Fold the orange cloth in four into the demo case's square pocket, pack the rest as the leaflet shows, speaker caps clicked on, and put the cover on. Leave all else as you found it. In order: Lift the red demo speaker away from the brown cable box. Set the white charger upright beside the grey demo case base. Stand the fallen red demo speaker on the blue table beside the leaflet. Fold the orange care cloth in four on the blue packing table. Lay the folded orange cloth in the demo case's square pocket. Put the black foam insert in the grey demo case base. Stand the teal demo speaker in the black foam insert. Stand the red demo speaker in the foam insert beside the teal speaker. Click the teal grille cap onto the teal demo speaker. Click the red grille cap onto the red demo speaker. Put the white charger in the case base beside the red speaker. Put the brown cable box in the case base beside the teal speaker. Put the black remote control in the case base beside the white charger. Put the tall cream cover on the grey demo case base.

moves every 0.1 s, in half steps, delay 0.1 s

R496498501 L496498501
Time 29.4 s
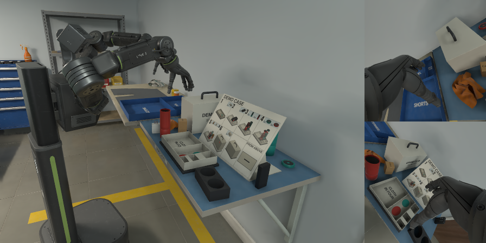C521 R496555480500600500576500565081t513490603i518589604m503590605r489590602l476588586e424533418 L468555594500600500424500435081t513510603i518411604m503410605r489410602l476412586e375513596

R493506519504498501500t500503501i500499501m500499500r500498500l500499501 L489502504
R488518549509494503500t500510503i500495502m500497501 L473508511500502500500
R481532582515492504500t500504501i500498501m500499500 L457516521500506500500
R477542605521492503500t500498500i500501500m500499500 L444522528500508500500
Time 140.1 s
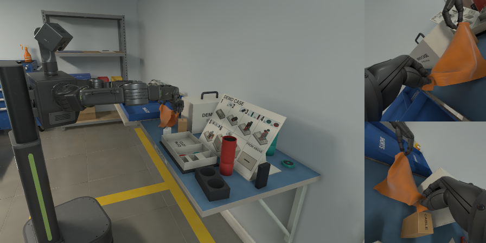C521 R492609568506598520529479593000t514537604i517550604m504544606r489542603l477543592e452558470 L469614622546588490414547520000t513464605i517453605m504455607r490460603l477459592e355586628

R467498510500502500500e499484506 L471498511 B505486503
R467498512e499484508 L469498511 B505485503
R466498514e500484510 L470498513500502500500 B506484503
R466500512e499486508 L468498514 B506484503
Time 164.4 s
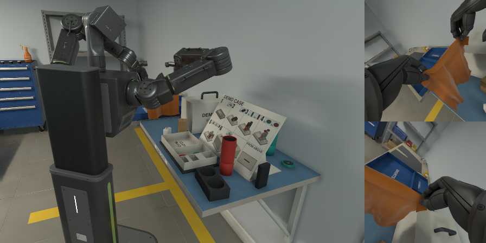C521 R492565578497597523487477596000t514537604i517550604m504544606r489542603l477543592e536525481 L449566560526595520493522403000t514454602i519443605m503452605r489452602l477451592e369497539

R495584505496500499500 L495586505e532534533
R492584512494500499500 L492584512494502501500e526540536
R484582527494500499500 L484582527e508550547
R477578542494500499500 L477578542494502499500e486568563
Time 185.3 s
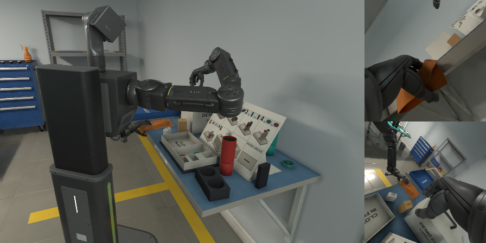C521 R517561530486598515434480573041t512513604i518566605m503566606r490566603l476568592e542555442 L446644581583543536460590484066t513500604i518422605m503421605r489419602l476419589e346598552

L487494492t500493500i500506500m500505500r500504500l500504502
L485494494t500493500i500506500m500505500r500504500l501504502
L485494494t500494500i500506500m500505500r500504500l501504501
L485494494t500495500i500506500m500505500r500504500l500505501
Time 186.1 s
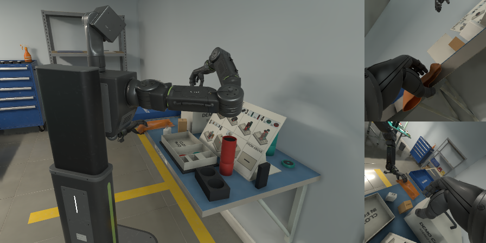C521 R517561530486598515434480573041t512513604i518566605m503566606r490566603l476568592e542555442 L442643579583542536461591483040t513487604i518436605m503433605r489429602l478432593e341597551

L491494495t500497500i500505500m500505500r500505500
L491494497t500497500i500504500m500505500r500505500l500497498
L493494495t500497500i500504500m500505500r500505500l500493499
L493494495t500496500i500504500m500505500r500505500l500495500
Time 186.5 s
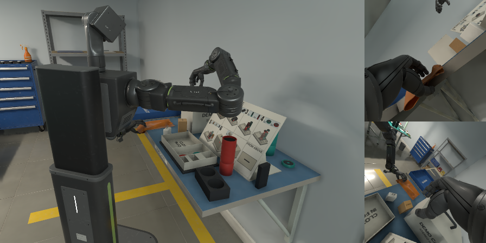C521 R517561530486598515434480573041t512513604i518566605m503566606r490566603l476568592e542555442 L441642579583542536461591483031t513484604i517441605m503439605r489435602l477430592e340596551

L493494495i500504500m500505500r500506500
L491494497t500496500i500504500m500505500r500506500
L491494497i500504500m500505500r500506500
L491494497t500497500i500504500m500505500r500506500
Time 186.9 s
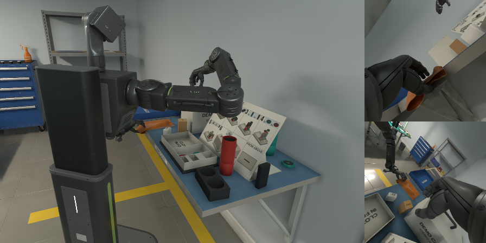C521 R517561530486598515434480573041t512513604i518566605m503566606r490566603l476568592e542555442 L440641578583542536461591483021t513479604i517446605m503446605r489443602l477425592e339595551

L491494497t500497500i500505500m500505500r500506500
L491494497t500497500i500505500m500505500r500506500
L493494495t500497500i500505500m500505500r500506500
L493494495t500496500i500505500m500505500r500506500
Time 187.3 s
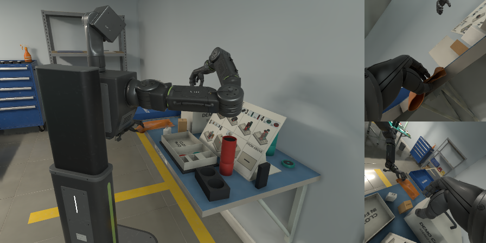C521 R517561530486598515434480573041t512513604i518566605m503566606r490566603l476568592e542555442 L439640578583542536461591483013t513477604i517451605m503451605r489449603l477425592e338595551

L493494495i500505500m500505500r500506500
L493494497t500496500i500505499m500505500r500506499
Lt500496500i500506499m500505500r500506499
L496496499t500496500m500505500r500505500
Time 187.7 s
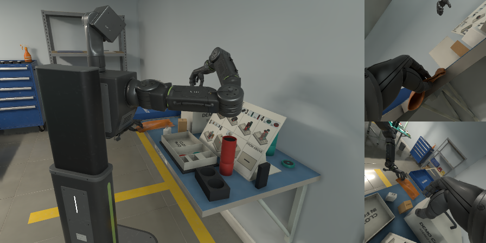C521 R517561530486598515434480573041t512513604i518566605m503566606r490566603l476568592e542555442 L438639577583542536461591483002t513473605i518458605m503458606r489457602l477425592e336594550

Lt500495500
Lt500493500r500502500
Lt500496499i500501500
Lt500488496i499506498m501505497
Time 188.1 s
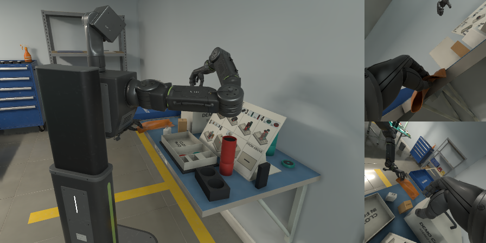C521 R517561530486598515434480573041t512513604i518566605m503566606r490566603l476568592e542555442 L438639577583542536461591483001t513472606i518458605m503459607r489461602l477425592e336594550

Lt501480492i498512495m501508496
Lt502474489i498514494m501509495l500501500
hold
hold
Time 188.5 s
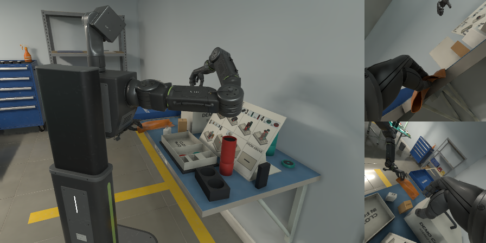C521 R517561530486598515434480573041t512513604i518566605m503566606r490566603l476568592e542555442 L438639577583542536461591483000t512472605i517459605m502459607r489462602l477426592e336594550

Ll500501500
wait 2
Lt502475490i498511495m502508495l500501500
Lt501484494i499504498m502502497r500495501l500505501
Lt501496498i500492501m501492499r500490500l499510501
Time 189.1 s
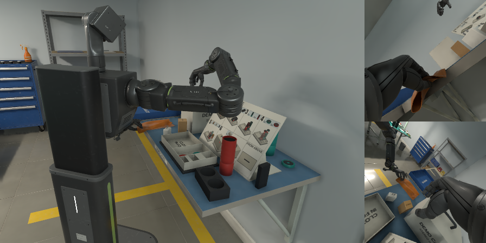C521 R517561530486598515434480573041t512513604i518566605m503566606r490566603l476568592e542555442 L438639577583542536461591483000t512472605i516459605m501458606r489461602l477429592e336594550

Lt501504499i502487501m502486500r500485500l500512500
Lt500507500i500485500m501487499l501511499
Li500491499m501493499r500492500l501506499
Lt500503500i500497499r500497500
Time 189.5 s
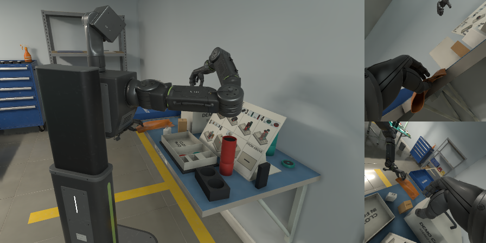C521 R517561530486598515434480573041t512513604i518566605m503566606r490566603l476568592e542555442 L438639577583542536461591483018t513476604i518444605m503445605r489446602l477443592e336594550

Li500501500
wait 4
Lt500497500i500504500m500503500r500504500l500504500
Lt500496500i500505500m500504500r500506500l500505500
Lt500496500i500505500m500504500l500505500
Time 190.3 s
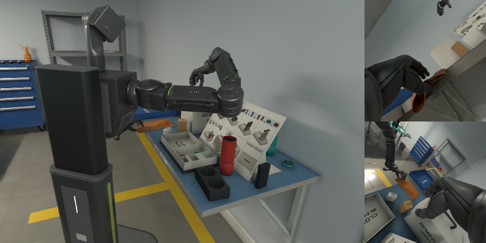C521 R517561530486598515434480573041t512513604i518566605m503566606r490566603l476568592e542555442 L438639577583542536461591483016t513475604i518447605m504446605r489447602l477445592e336594550

Lt500496500i500505500m500504500r500506500l500505500
Lt500496500i500505500m500504500r500506500l500505500
Lt500496500i500506500m500504500r500506500l500505500
Lt500496500i500506499m500504500r500506500l500505500
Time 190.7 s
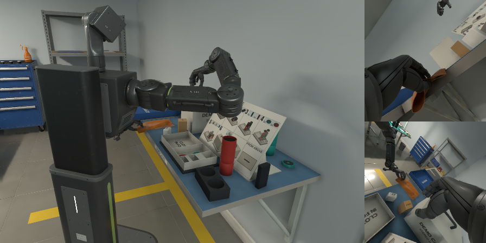C521 R517561530486598515434480573041t512513604i518566605m503566606r490566603l476568592e542555442 L438639577583542536461591483005t513470604i518453606m504451605r489455603l477452592e336594550

Lt500496500i500506499m500504500r500506500l500505500
Lt500495500i500506498m500505500l500506500
Lt500494500m500505500
Lt500498499m500506499
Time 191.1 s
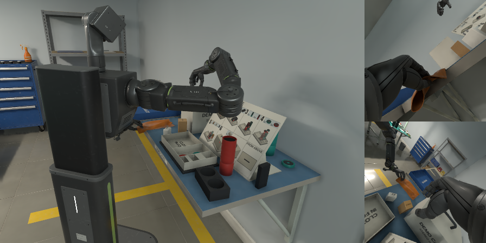C521 R517561530486598515434480573041t512513604i518566605m503566606r490566603l476568592e542555442 L438639577583542536461591483001t513470606i518457606m503455606r489461603l476458592e336594550

Li499501500m500507499
Lt501487496i499504499m500503498
Lt502478493i499508497m500503497
Lt503472489i499513494m501504496
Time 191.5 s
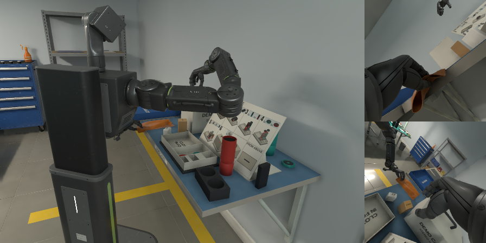C521 R517561530486598515434480573041t512513604i518566605m503566606r490566603l476568592e542555442 L438639577583542536461591483000t512470606i518457606m503458606r489461603l476460592e336594550

Lt503473489
hold
Lt503474489i494511495m500509496
hold
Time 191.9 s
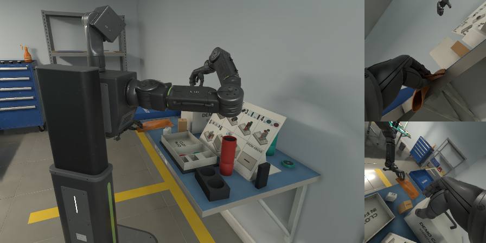C521 R517561530486598515434480573041t512513604i518566605m503566606r490566603l476568592e542555442 L438639577583542536461591483000t513468605i523458605m504454606r489461603l476460592e336594550

Lt503474489
Li498513495
hold
hold
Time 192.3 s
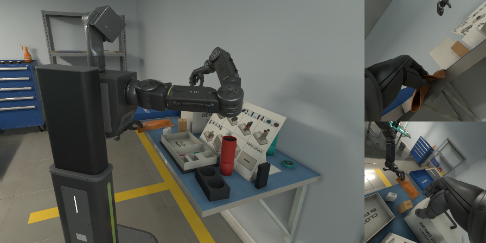C521 R517561530486598515434480573041t512513604i518566605m503566606r490566603l476568592e542555442 L438639577583542536461591483000t509468605i515456606m503455606r489461603l476460592e336594550

hold
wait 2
L504484501500500502500
L513466504499500504500
L522446508497500509500
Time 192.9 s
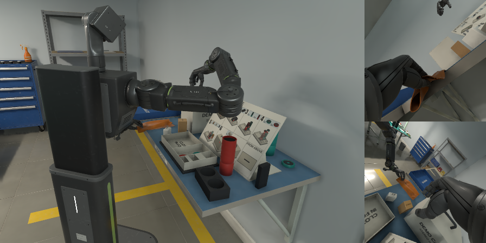C521 R517561530486598515434480573041t512513604i518566605m503566606r490566603l476568592e542555442 L438637578583543536460590483000t509468605i514457606m503455606r489461603l476460592e336593551

L526434510495502509500
L528426509496502511500e493458519
L528424511496500511500
L530422511496500511500
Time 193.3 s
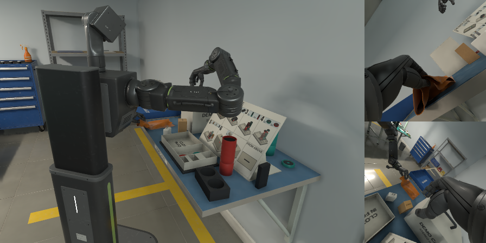C521 R517561530486598515434480573041t512513604i518566605m503566606r490566603l476568592e542555442 L443626580580549534454587481000t509468605i514457606m503455607r489461603l476460592e334587554

L528420509496500511500
L526416508496500511500e501454518
L521410507496500511500e501444520
L517406505496500511500e500430522
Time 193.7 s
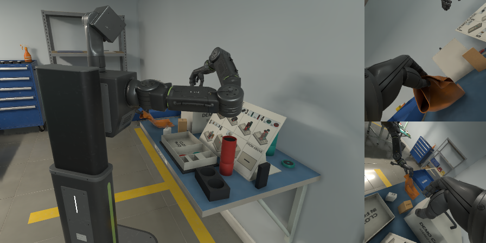C521 R517561530486598515434480573041t512513604i518566605m503566606r490566603l476568592e542555443 L448614581577555533449584479000t509468605i514457606m503455607r489461603l476460592e334582555

L511400504496500511500e499422520
L504396501496500511500e499406518
L502392500496500511500
L500392498496500511500
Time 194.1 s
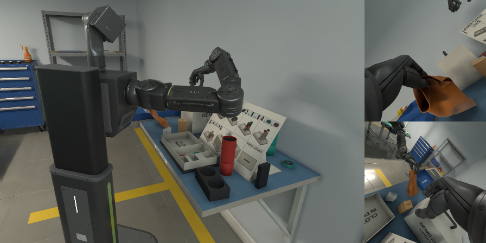C521 R517561530486598515434480573041t512513604i518566605m503566606r490566603l476568592e542555442 L450597582573561531444579476000t509468605i514457606m503455607r489461603l476460592e333568559

L498392498496500511500
L498396498496500511500e499388494
L498406498496500511500e504390489
L500422498495500509500e506410487
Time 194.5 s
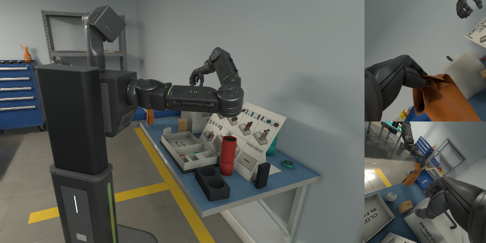C521 R517561530486598515434480573041t512513604i518566605m503566606r490566603l476568592e542555442 L450579582569566529439575474000t509468605i514457606m503455607r489461603l476460592e333550560

L498442498e504434487
L498466498e503464491
Le499484496
hold
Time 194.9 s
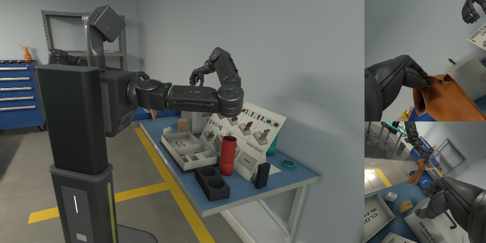C521 R517561530486598515434480573041t512513604i518566605m503566606r490566603l476568592e542555442 L450570582566569528436572473000t509468605i514457606m503455607r489461603l476460592e334536557

hold
hold
hold
R500492490 L514496485500512502500
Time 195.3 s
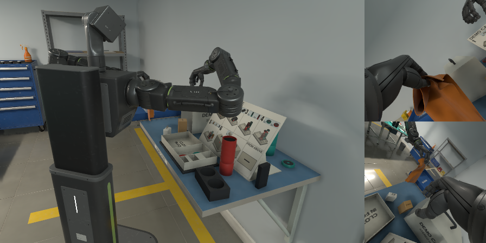C521 R517561530486598515434480573041t512513604i518566605m503566606r490566603l476568592e542555442 L450570582567569528436572473000t509468605i514457606m503455607r489461603l476460592e334536557

R505488481500498498500 L530494475499524504500
R510480474499496496500 L543492466499534504500
R513478469499494494500 L545492466499538504500
R515478469499492494500e496492489 L536492472498536502500e521520515
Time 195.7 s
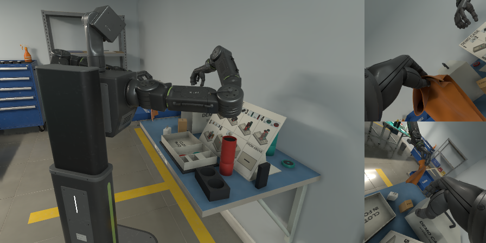C521 R519559527487598514433481572041t512513604i518566605m503566606r490566603l476568592e541555441 L455569578568571518432571482000t509468605i514457606m503455607r489461603l476460592e337537559

R513482471499492494500e493478483 L527492477498534502500e521532515
R512484474499492496500e490462475 L521494482500528502500e520534513
R513482471499492494500e485450470 L523494480501530504500e525540516
R517480467499490492500e480438465 L529494477501536504500e533540517
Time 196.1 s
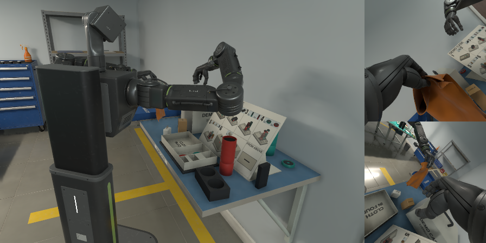C521 R522555522490599514429483568041t512513604i518566605m503566606r490566603l476568592e540550437 L462568574569573503428569497000t509468605i514457606m503455607r489461603l476460592e342543562

R522482462499490492500e476438464 L532492476501542504500e546540519
R524486460e473446462 L534492474501544504500
R521494458500500500500e468454455 L534492474501544504500
R517502459501508506500e465464451 L536492474501544504500
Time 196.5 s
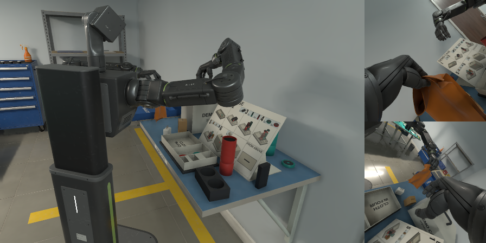C521 R526553517493599513425486565041t512513604i518566605m503566606r490566603l476568592e537542432 L467567570566574488427567514000t509468605i514457606m503455607r489461603l476460592e348547565

R512512462501512508500e465474451 L536492472501544504500
R504518465501514508500 L538492471501544504500
R501522469501512508500 L541492469503544504500
R497522472501510508500 L545492466503544504500
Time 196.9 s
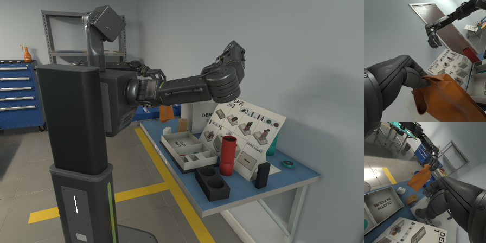C521 R529556510489598514431482570041t512513604i518566605m503566606r490566603l476568592e529536421 L475566564557577470432564535000t509468605i514457606m503455607r489461603l476460592e364551567

R498520476 L545492464502540502500
R499514480500504502500 L541492467502534502500
R500508486 L530492475502522502500
L516494485
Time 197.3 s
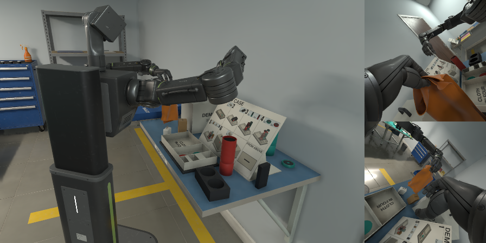C521 R529559506487598516434480572041t512513604i518566605m503566606r490566603l476568592e526536417 L482565558548578460440563550000t509468605i514457606m503455607r489461603l476460592e379551566

hold
hold
hold
hold
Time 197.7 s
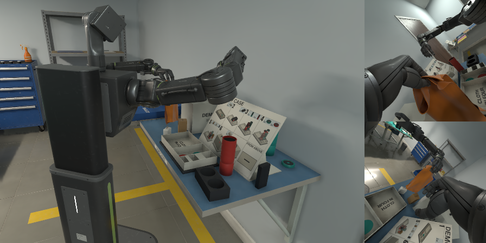C521 R529559506487598515434480573041t512513604i518566605m503566606r490566603l476568592e526536417 L483565558547578459441563551000t509468605i514457606m503455607r489461603l476460592e380551566

B500500498
B500500489
B500501472
B499501454
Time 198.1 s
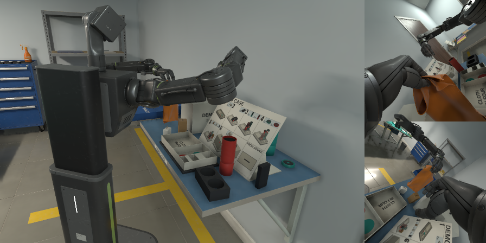C521 R530559502488598516437480575041t512513604i518566605m503566606r490566603l476568592e525536413 L486565556546578458443563553000t509468605i514457606m503455607r489461603l476460592e384551567

B499502442
L497498494500502500500 B499502436
B500502437
B500501444
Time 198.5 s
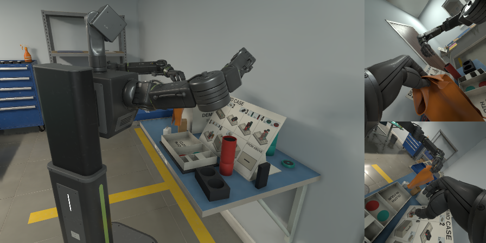C521 R535559483490598518449480584041t512513604i518566605m503566606r490566603l476568592e517536399 L499564542539578451452562561000t509468605i514457606m503455607r489461603l476460592e397551570

R496500501 B500501458
B499501476
L496498501
hold
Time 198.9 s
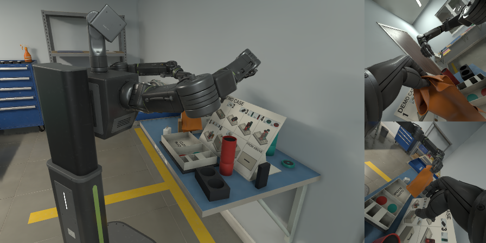C521 R536559470492598519458480589041t512513604i518566605m503566606r490566603l476568592e507536385 L507565533533578447459563566000t509468605i514457606m503455606r489461603l476460592e411551570

hold
hold
hold
hold
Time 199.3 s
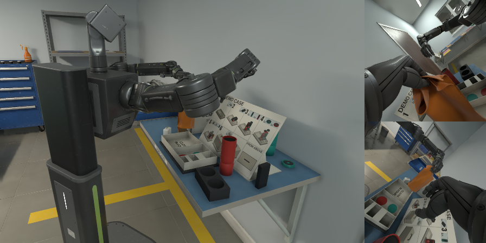C521 R536559470492598518458480588041t512513604i518566605m503566606r490566603l476568592e508536386 L507565533533578447458563566000t509468605i514457606m503455606r489461603l476460592e411551570

hold
hold
hold
hold
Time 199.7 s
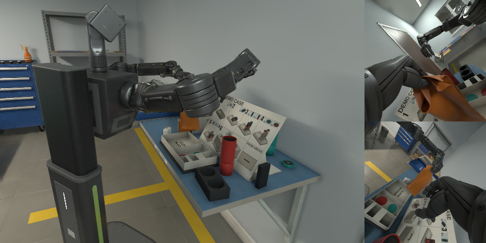C521 R536559470492598518458480588041t512513604i518566605m503566606r490566603l476568592e508536386 L507565533533578447458563566000t509468605i514457606m503455606r489461603l476460592e411551570

hold
hold
hold
hold
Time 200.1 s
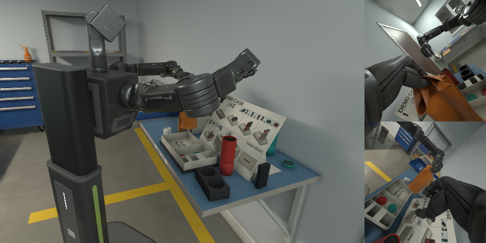C521 R536559470492598518458480588041t512513604i518566605m503566606r490566603l476568592e508536386 L507565533533578447458563566000t509468605i514457606m503455606r489461603l476460592e411551570

hold
hold
hold
hold
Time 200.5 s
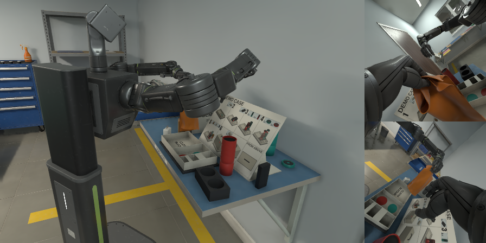C521 R536559470492598518458480588041t512513604i518566605m503566606r490566603l476568592e508536386 L507565533533578447458563566000t509468605i514457606m503455606r489461603l476460592e411551570

hold
hold
hold
hold
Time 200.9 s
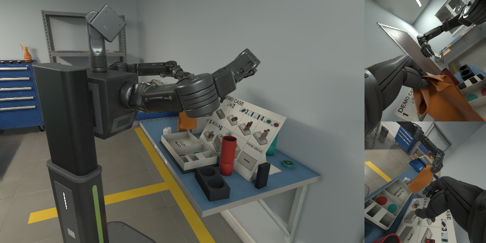C521 R536559470492598518458480588041t512513604i518566605m503566606r490566603l476568592e508536386 L507565533533578447458563566000t509468605i514457606m503455606r489461603l476460592e411551570

hold
hold
hold
hold
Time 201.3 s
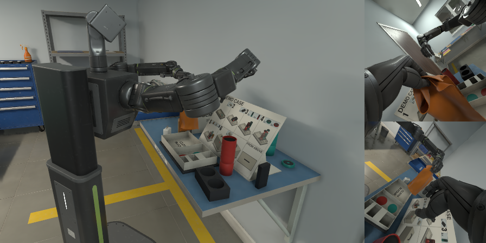C521 R536559470492598518458480588041t512513604i518566605m503566606r490566603l476568592e508536386 L507565533533578447458563566000t509468605i514457606m503455606r489461603l476460592e411551570

hold
hold
hold
hold
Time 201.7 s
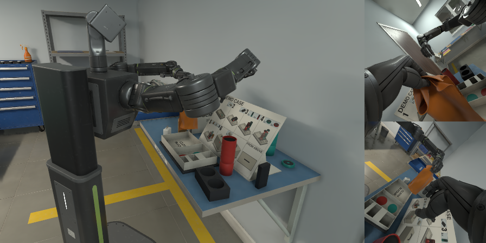C521 R536559470492598518458480588041t512513604i518566605m503566606r490566603l476568592e508536386 L507565533533578447458563566000t509468605i514457606m503455606r489461603l476460592e411551570

hold
hold
L467510499500510500500
L439520500502520500500
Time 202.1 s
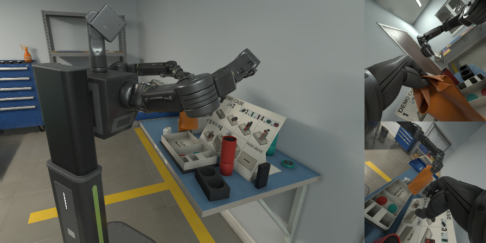C521 R536559470492598518458480588041t512513604i518566605m503566606r490566603l476568592e508536386 L506565533533578447459563567000t509468605i514457606m503455606r489461603l476460592e411551571

L421526501502526500500
L425524501502524500500
L449516500500516502500
hold
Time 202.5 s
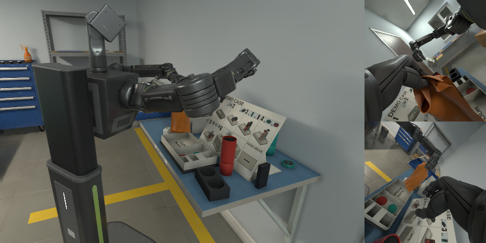C521 R536559470492598518458480588041t512513604i518566605m503566606r490566603l476568592e508536386 L494569533525579444468562572000t509468605i514457605m503455606r489461603l476460592e404554574

L492500499
L496498499500502500500
L496498499
hold
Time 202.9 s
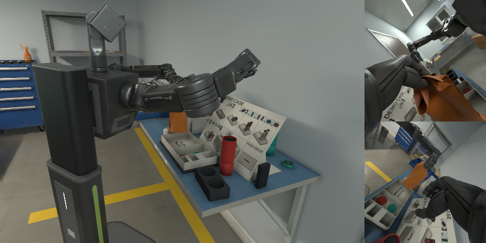C521 R536559470492598518458480588041t512513604i518566605m503566606r490566603l476568592e508536386 L493569533524579443469562572000t509468605i514457606m503455606r489461603l476460592e404554574

hold
hold
hold
hold
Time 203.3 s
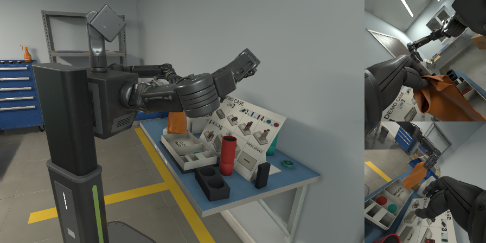C521 R536559470492598518458480588041t512513604i518566605m503566606r490566603l476568592e508536386 L493569533524579443469562572000t509468605i514457606m503455606r489461603l476460592e404554574

hold
hold
hold
hold
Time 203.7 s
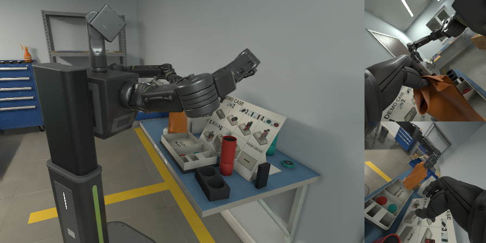C521 R536559470492598518458480588041t512513604i518566605m503566606r490566603l476568592e508536386 L493569533524579443469562572000t509468605i514457606m503455606r489461603l476460592e404554574

hold
hold
hold
hold
